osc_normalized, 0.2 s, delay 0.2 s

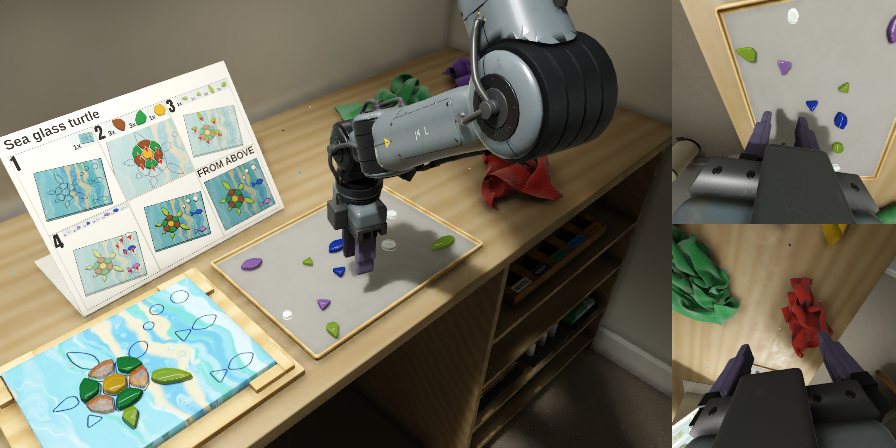R 130 -320 255, 0 0 -100, -94 -34 0, 94. L 98 221 75, 0 0 -100, 87 -49 0, 36. Base. Camera -329 829 708, 49 -63 -61, -79 -61 -1

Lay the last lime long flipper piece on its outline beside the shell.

[0.000, 0.000, 0.000, 0.000, 0.000, 0.000, -1.00, -0.075, -0.263, -0.005, -0.004, 0.006, 0.085, 0.24, 0.000, 0.000, 0.000]
